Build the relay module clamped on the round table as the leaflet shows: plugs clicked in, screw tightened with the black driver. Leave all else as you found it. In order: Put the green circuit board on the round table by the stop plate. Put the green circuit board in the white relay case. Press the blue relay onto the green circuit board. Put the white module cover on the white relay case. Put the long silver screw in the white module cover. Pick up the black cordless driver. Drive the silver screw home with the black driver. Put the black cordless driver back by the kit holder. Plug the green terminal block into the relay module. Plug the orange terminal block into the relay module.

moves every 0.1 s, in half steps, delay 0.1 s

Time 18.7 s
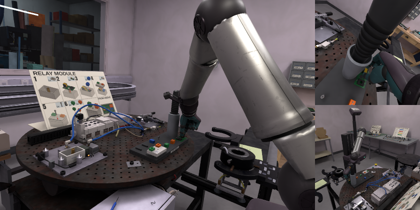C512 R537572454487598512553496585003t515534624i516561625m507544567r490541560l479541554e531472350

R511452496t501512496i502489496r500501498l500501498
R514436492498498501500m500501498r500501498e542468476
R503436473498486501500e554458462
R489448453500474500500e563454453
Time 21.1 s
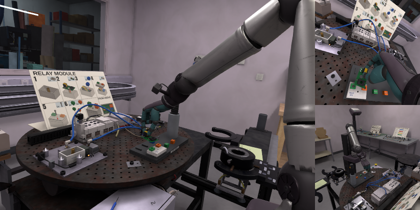C512 R495560416486598490429497570004t515534624i516560625m507546563r490543556l478542551e571460347

R441504473498454501500
R439504474498454501500
R441506475501456502500
R441506475501456502500t502512496i501490497e494534558
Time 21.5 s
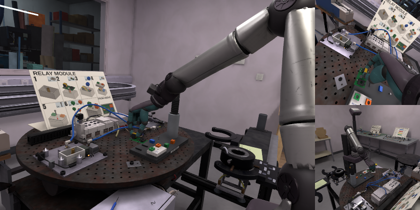C512 R485560412489598486412497548004t515534624i516560625m507546563r490543556l478542551e571464356

R441508475500456500500e488536560
R444516476500458500500e482540560
R454536479500464500500e479542557
R468556484499474503500
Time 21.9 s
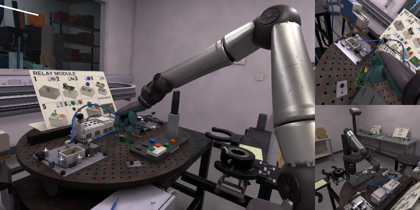C512 R474563408493598484403497524003t516535624i516561625m507546563r490543556l478542551e569470366

R483558489
R494546496
R499526496
R501512497502500499500
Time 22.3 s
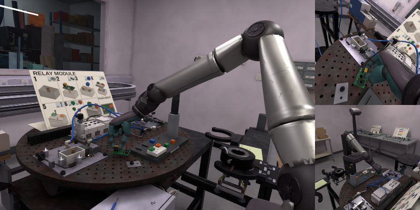C512 R471572406494598482401496515003t516535624i516561625m507546563r490543556l478542551e567477374

hold
hold
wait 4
R502500499
R502504499
